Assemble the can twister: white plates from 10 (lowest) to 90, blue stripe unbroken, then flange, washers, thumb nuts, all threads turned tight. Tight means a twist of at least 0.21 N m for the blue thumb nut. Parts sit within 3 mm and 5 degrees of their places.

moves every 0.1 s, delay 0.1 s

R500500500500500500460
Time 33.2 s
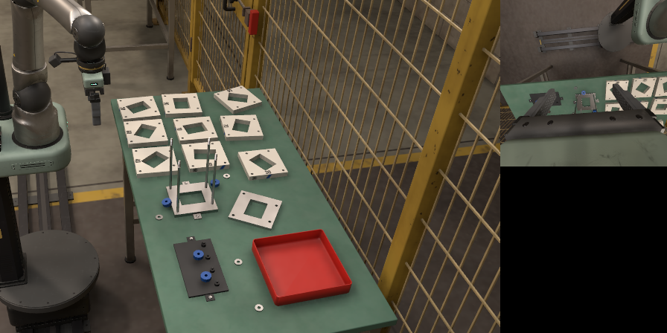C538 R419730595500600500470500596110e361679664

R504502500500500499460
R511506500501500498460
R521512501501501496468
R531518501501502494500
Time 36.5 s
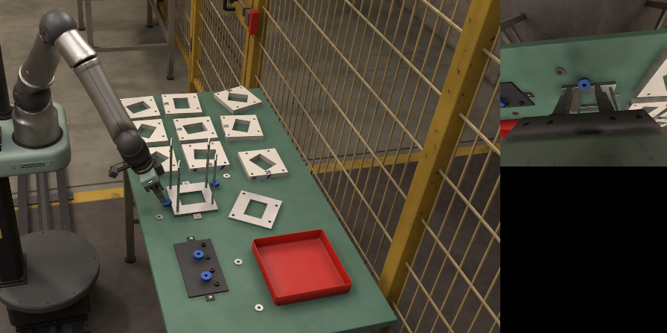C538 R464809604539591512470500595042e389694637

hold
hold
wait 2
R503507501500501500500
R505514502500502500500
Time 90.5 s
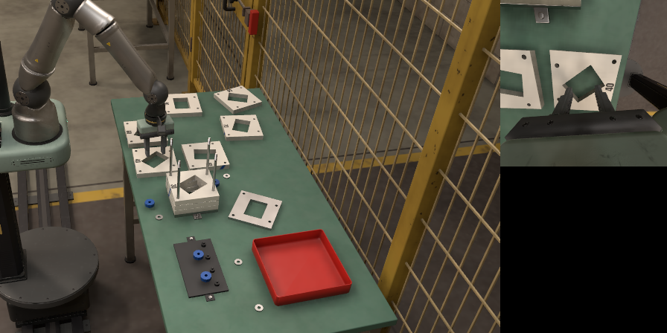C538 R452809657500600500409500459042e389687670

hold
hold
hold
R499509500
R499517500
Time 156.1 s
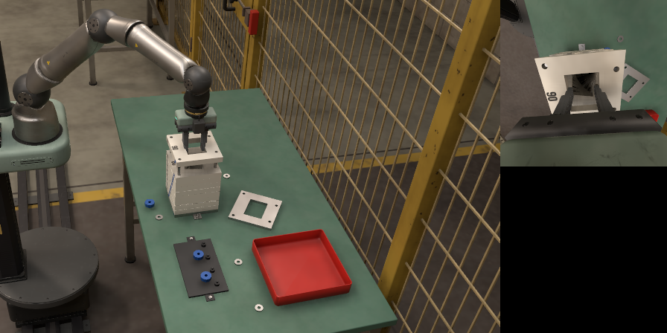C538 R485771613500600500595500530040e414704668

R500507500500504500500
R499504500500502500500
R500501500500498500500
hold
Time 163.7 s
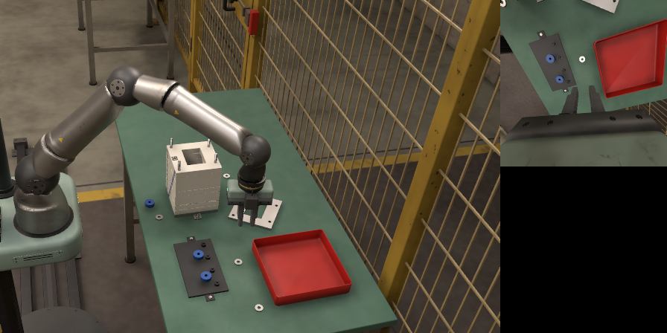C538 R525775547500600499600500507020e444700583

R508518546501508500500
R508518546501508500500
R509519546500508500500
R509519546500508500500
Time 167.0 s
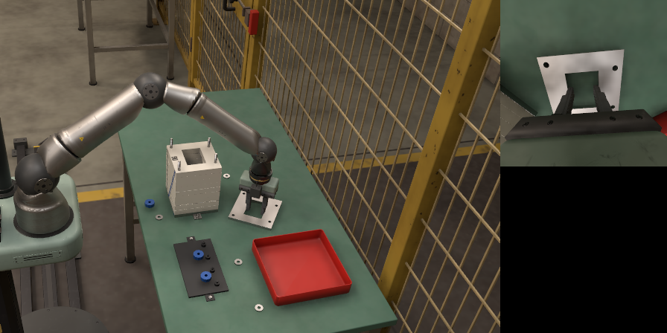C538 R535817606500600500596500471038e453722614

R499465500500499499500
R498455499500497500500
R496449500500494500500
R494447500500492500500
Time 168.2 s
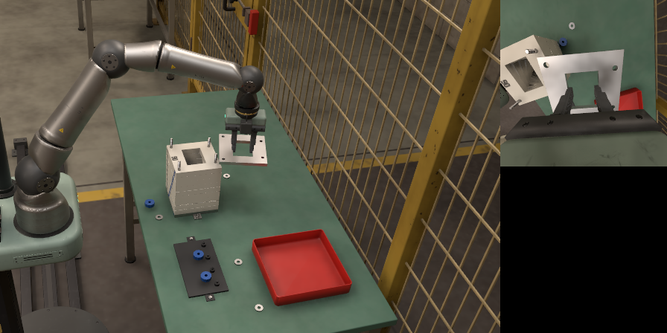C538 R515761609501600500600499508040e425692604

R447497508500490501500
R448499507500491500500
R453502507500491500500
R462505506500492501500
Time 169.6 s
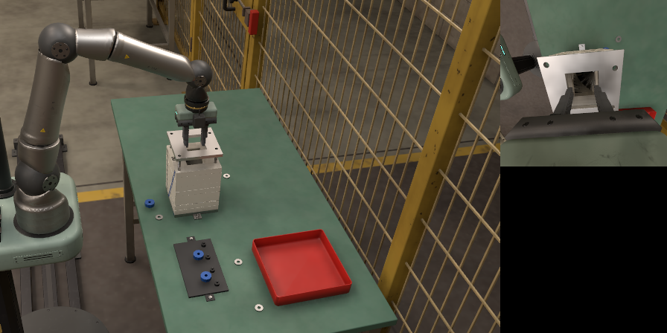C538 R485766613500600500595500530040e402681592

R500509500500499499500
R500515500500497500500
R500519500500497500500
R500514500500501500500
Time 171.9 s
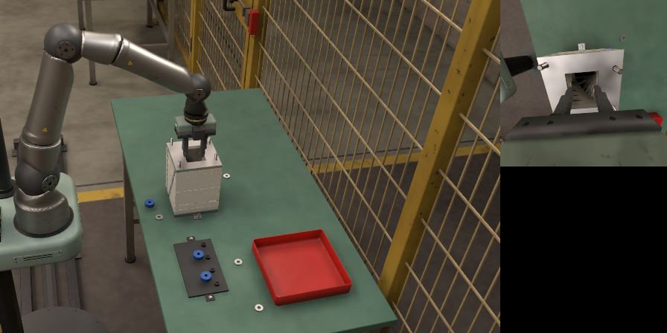C538 R485775613500600500595500530040e404682594

R500501500500500500490
R500500500500500500491
hold
hold
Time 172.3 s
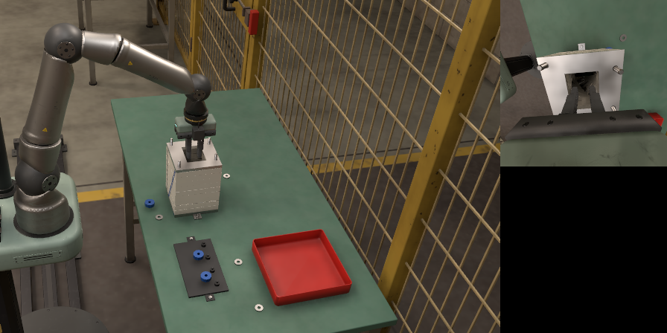C538 R485775613500600500595500530021e404682594

hold
R500497500
R500489500
R501481501500501500513
R504476505500502500500
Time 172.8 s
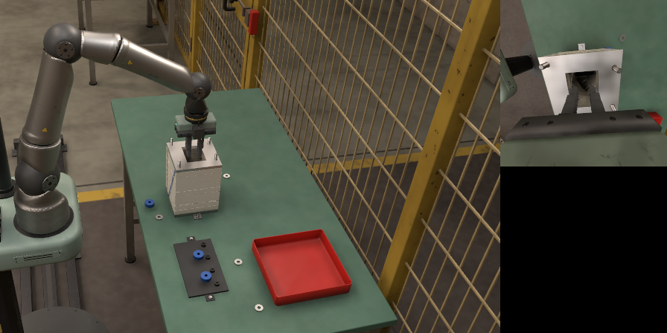C538 R485772613500600500595500530022e403681593

R510476512500504500500
R519481524500506500500e512507520
R526489533500507500500e520513531
R530497538500507500500
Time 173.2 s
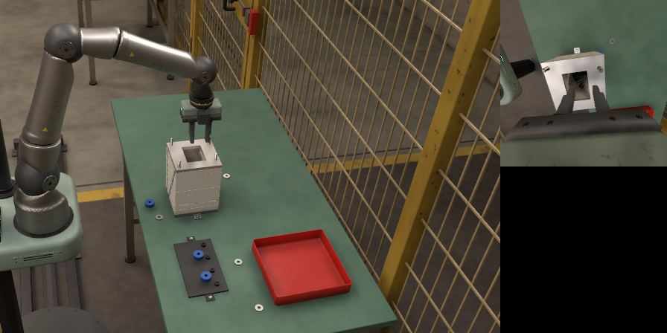C538 R492762621500600500597500523034e407684601

R530506537500507500500
R528519534500507500500
R524531529500507500500
R518540521501508499500
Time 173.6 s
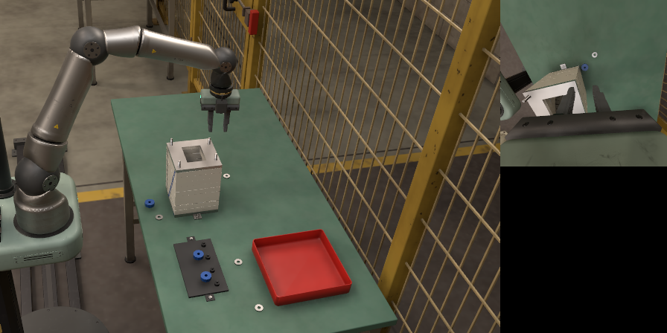C538 R504767637500600499599501512034e420694614

R513545516501507499500
R510547512500506499500
R509549510500506499500
R507549508500506500500
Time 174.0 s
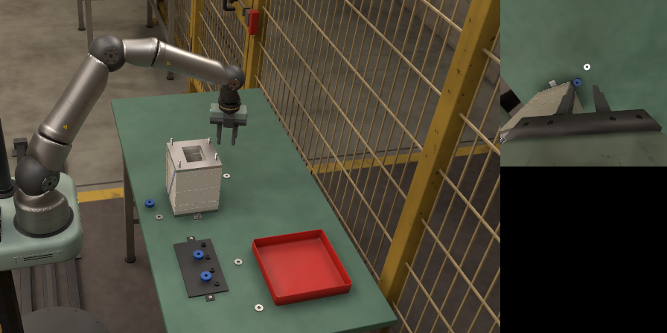C538 R510788644500600500600500502034e427703622

R506547507500505500500
R504541505501503500500
R501532502
R500522500
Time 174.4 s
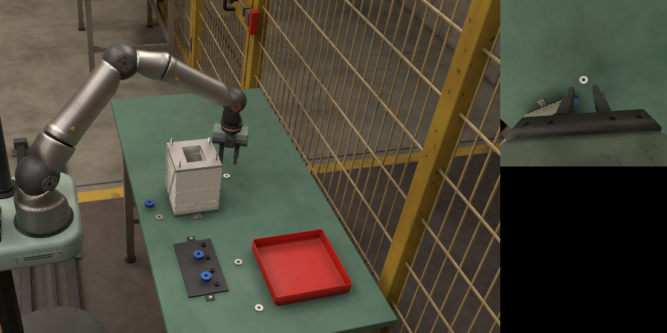C538 R512807646499600500600501495034e433710627

R500513500500500499500
hold
hold
R500500500
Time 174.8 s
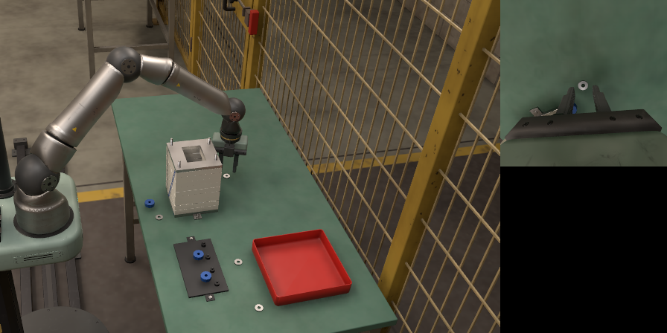C538 R512812646500600500600500495034e434711628

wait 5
R500500501
hold
hold
hold
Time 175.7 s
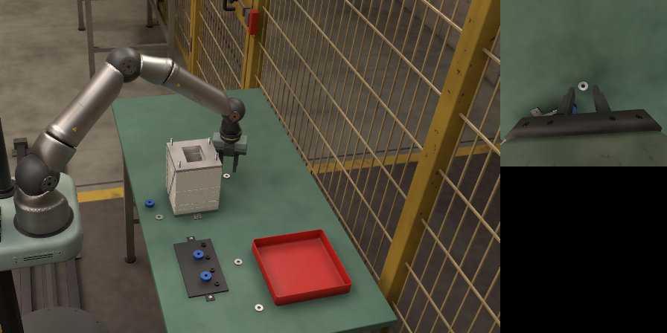C538 R512812646500600500600500495034e434711628

R499506500
R499513500
R500514500
R500512499
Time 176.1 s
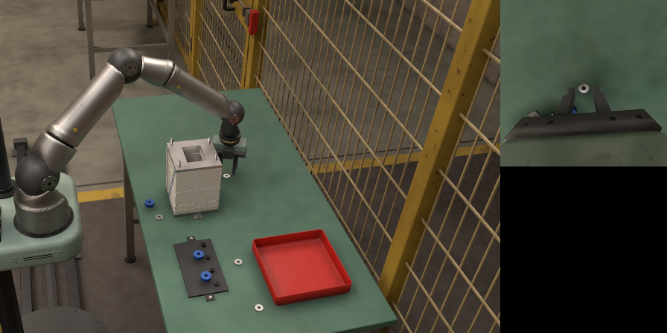C538 R512816646500600500600500495034e435713629

R500508500
R500504501
hold
R500501500
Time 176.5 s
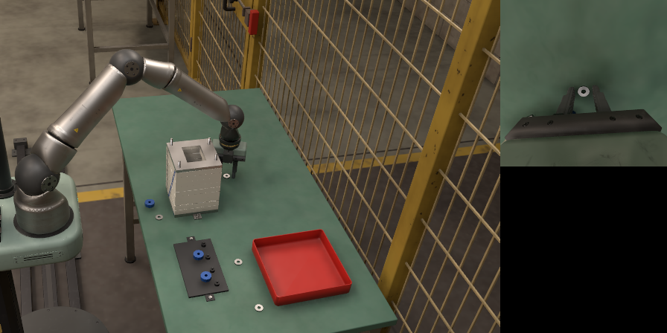C538 R512819646501600500600499495034e435714629

R500500500500500500466
R500500500
hold
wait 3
R500491500
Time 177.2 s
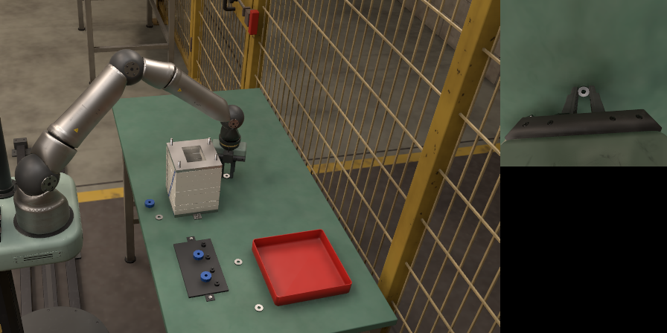C538 R512819646500600500600500495020e435714629

R499480499
R498466497
R496456495
R493450492
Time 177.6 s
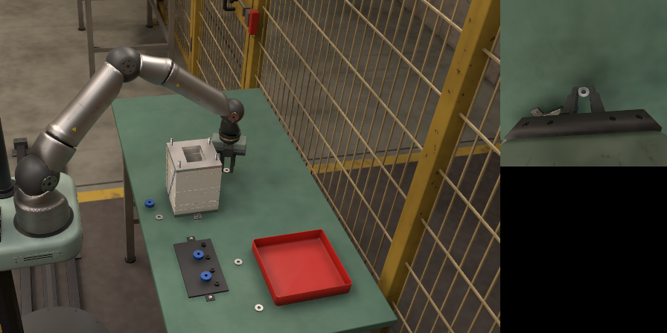C538 R511807646501600500600499495020e431707626

R490449489
R489449487
R489449486
R489450486
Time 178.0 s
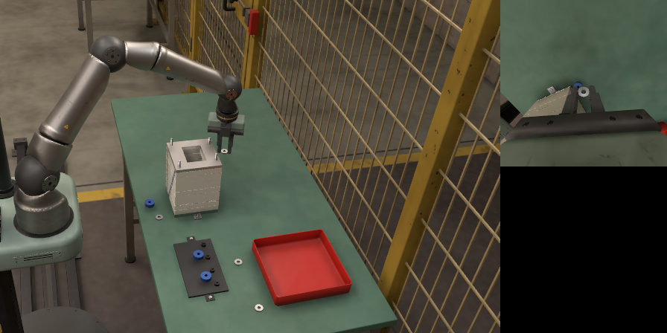C538 R507785641501600500600499495020e422697618

R488451486
R486456483
R484465481
R483483481
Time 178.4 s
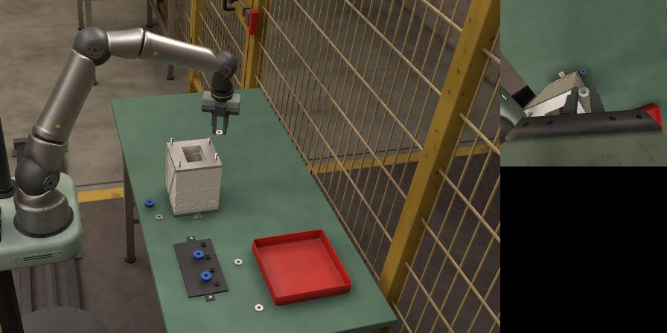C538 R501764633501600500600499495020e413689609

R485500482
R491509489
R496512495
R499508499
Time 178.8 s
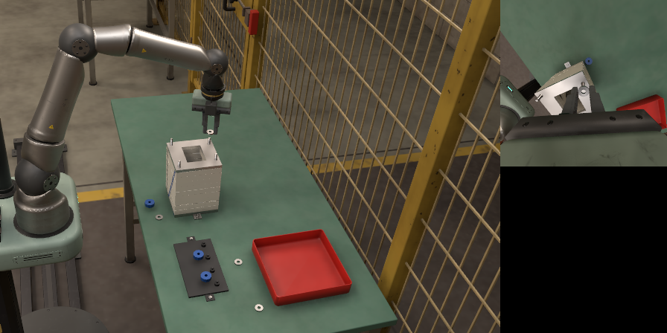C538 R496764627501600500600499495020e410686605

hold
R500500500
hold
hold
R500502501
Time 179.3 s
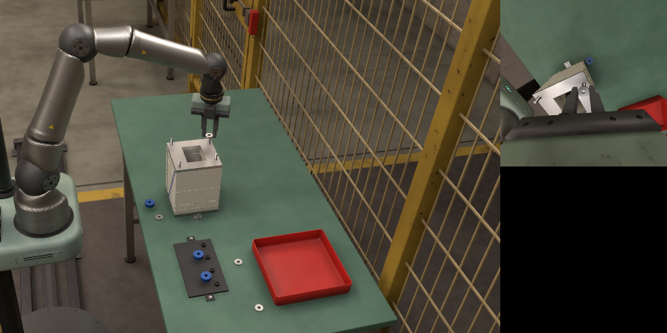C538 R495765627500600500600500495020e410686605

R501504501
R501507501
R500509500
R500510500
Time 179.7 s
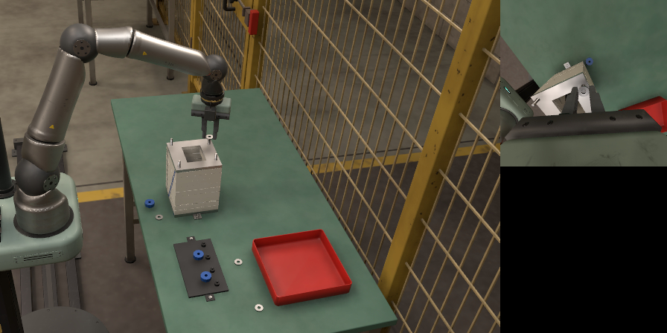C538 R496768627500600500600500495020e410687606

R500511500
R500510500
R500508500e501502506
R500505500
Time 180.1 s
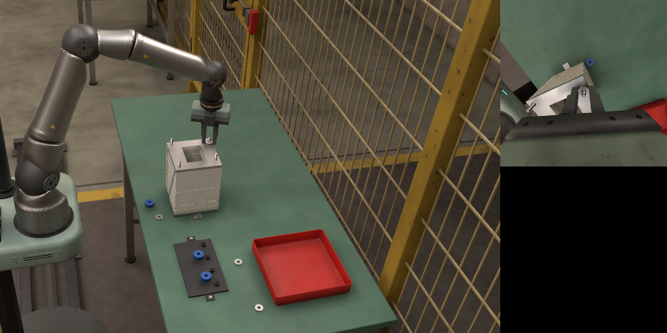C538 R496772627500600500600500495020e411687607

hold
hold
R500501500500500501514
hold
hold
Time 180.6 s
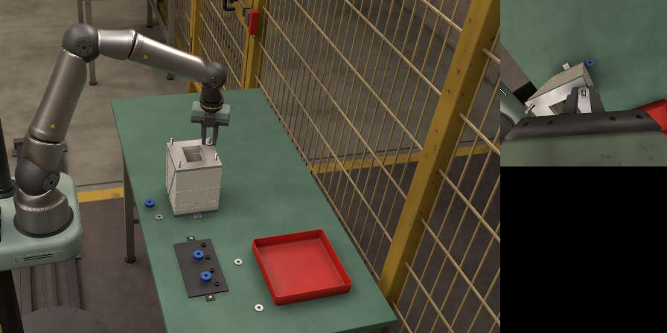C538 R496773627500600500600500495034e412688608

R500500500
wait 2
R500499500
R500493500
R500486500
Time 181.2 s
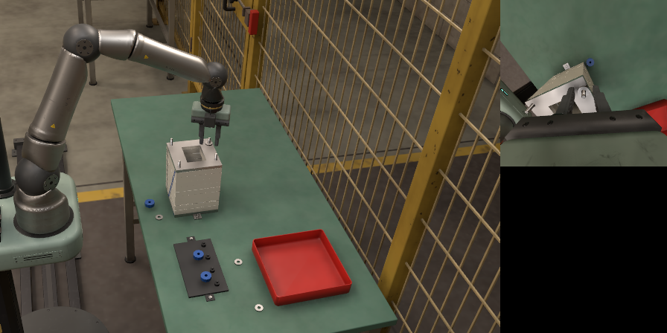C538 R496771627500600500600500495034e411687608

R500480500
R500477500
R499481500
R500488500
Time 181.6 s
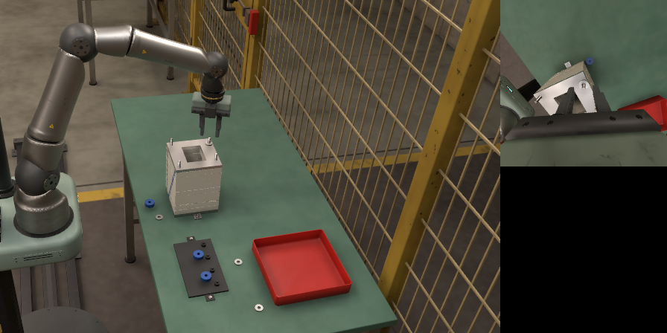C538 R496763627500600500600500495034e410686606

R501495500
hold
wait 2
B500497500
B500488500
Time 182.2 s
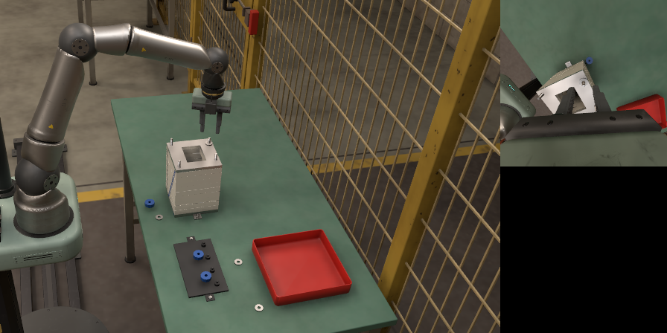C538 R496761627500600500600500495034e410686605

B500475500
B499461500
B499451500
B500444499
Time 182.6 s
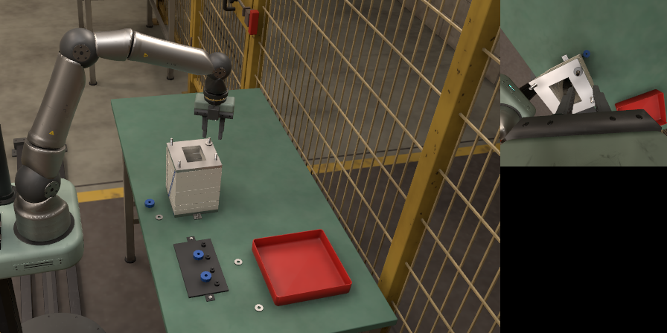C538 R499761615500600500600500495034e414686590

B500440499
B500439500
B500442500
B500448500
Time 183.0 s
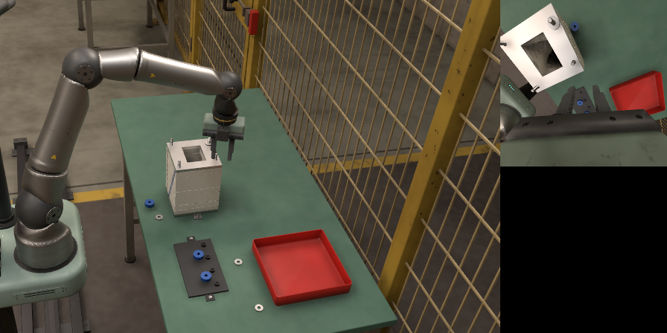C538 R507761589500600500600500495034e422686564

B500457500
R499500501 B500468500
B500481500
B500493500
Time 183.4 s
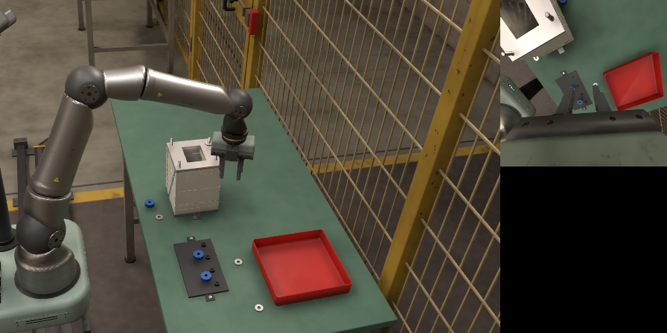C538 R513761572500600500600500495034e427686550

hold
hold
hold
hold
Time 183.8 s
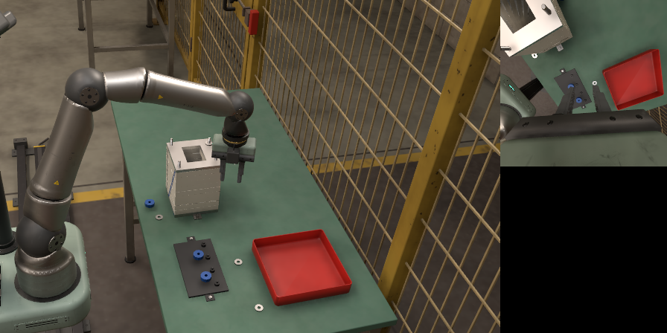C538 R513761572500600500600500495034e426686550

R499500500
R495500502500497500500
R489500503499493500500
R482500505499489500500
R475500508499485500500
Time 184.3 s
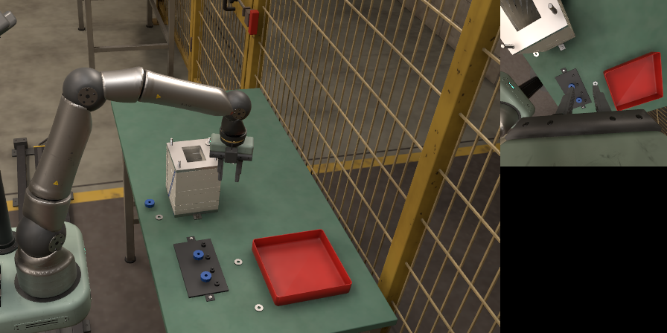C538 R509761573500600499600500502034e423684548

R466499511498479500500
R459499513497475499500
R455500514497473499500
R453500515498472499500
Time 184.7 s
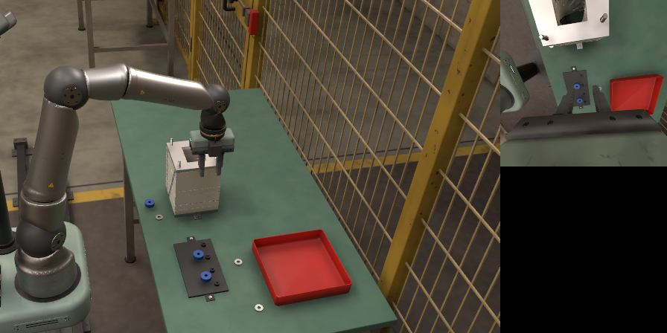C538 R493761578502600496594500535034e413680538

R453500515498471499500
R454500514497471499500
R458504514497471498500
R463510513498471498500
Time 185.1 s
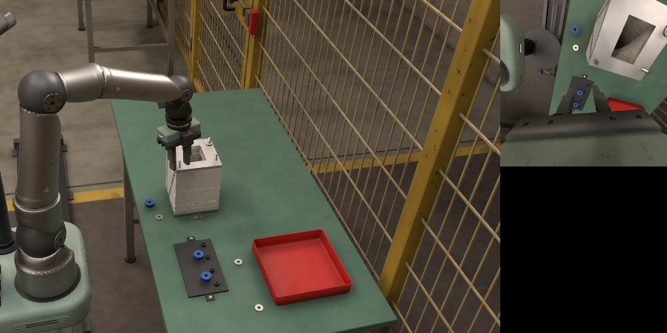C538 R473762584506600494569500573034e405677526

R472519511499471498500
R481527510499471498500
R490536507499471498500
R497544505499471498500
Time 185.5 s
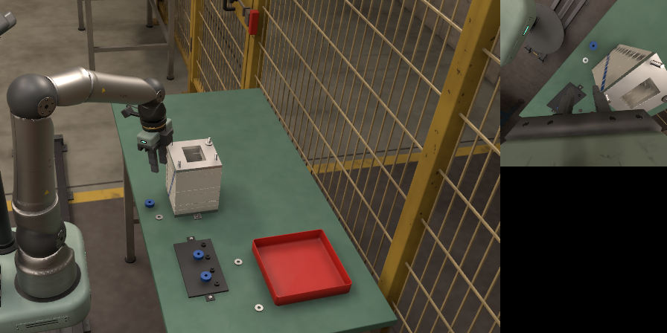C538 R462771589513599496530500596034e404677526

R502546504500472497500
R503545504501474497500
R502544503501477498500
R502542503500481498500
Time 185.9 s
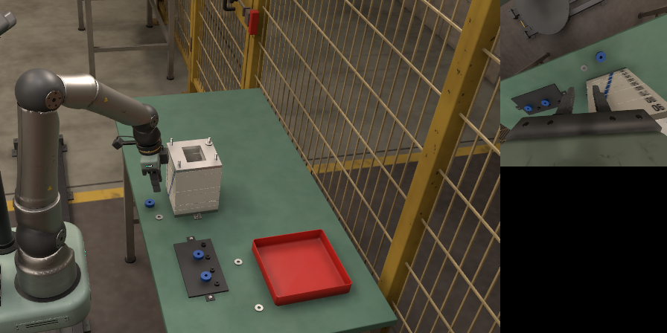C538 R462792590517599502488500599034e407679536

R503539503500487498500
R502535502501493499500
R501526501501497500500e507507523
R501516501
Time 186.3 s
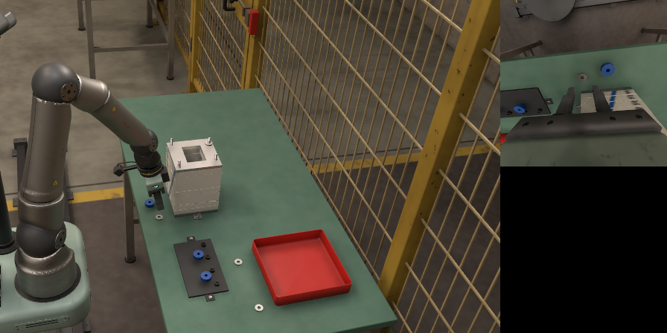C538 R463809591518598506471500596034e411682548

R500507501
R500502499500500500500
hold
hold
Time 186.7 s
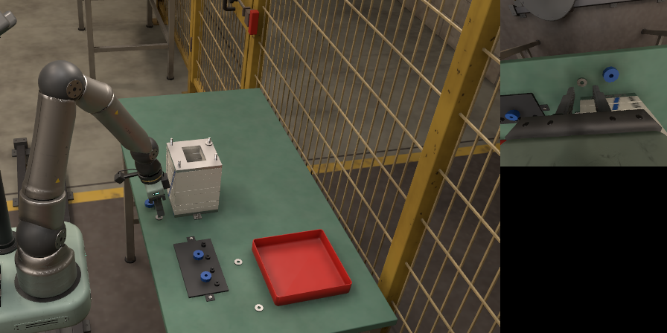C538 R463812592518598506471500596034e412683550

hold
R501506499
R502513499
R502515499
R500512499
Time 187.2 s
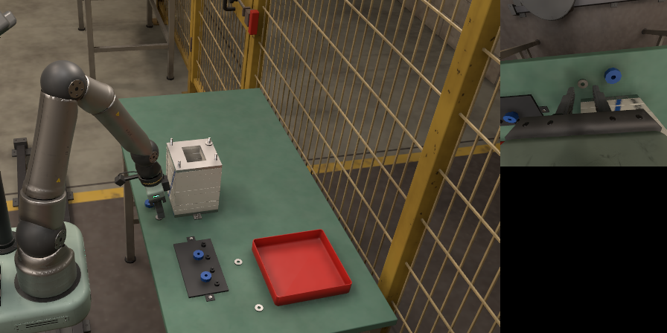C538 R464815591518598506471500596034e414684553

R499508500
R500504500
hold
R500500500
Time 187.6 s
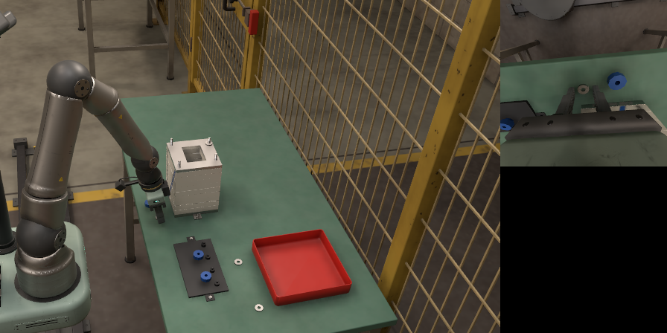C538 R464818591518598506471500596034e415685555

R500501501500500500466
hold
R500500501
hold
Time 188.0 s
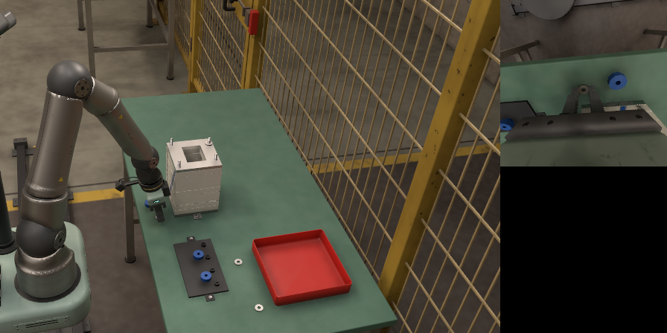C538 R464818591518598506471500596019e415685555

hold
hold
R499492499
R499483499
R499471499
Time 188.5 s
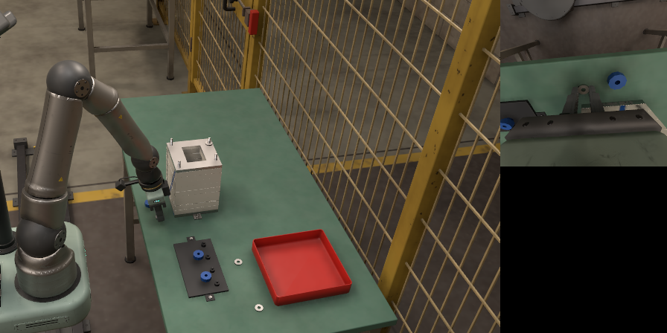C538 R463816591518598506471500596019e413683552

R499461499
R498455497
R498453497
R498452498
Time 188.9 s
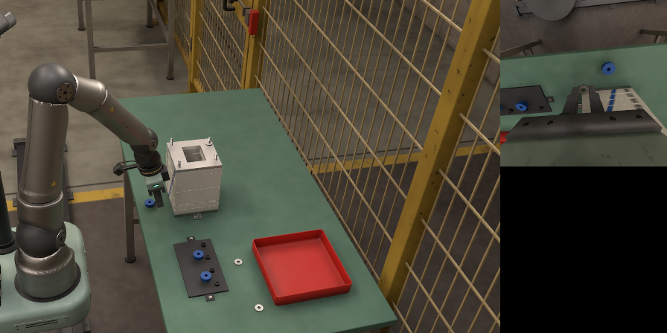C538 R463798590518598506471499596019e407678535

R498451498
R498451498
R499452499
R503455501
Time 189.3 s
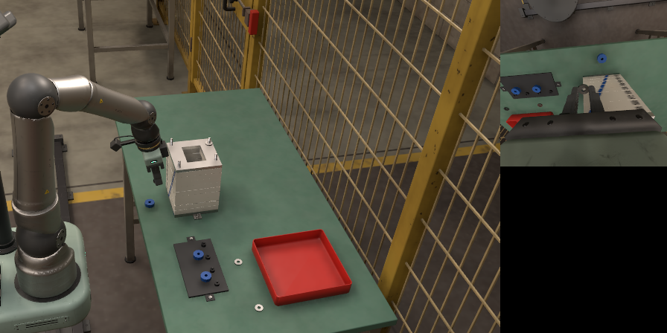C538 R462776589518598506471499596019e402677520

R509460503
R518472508
R526486512
R529500515
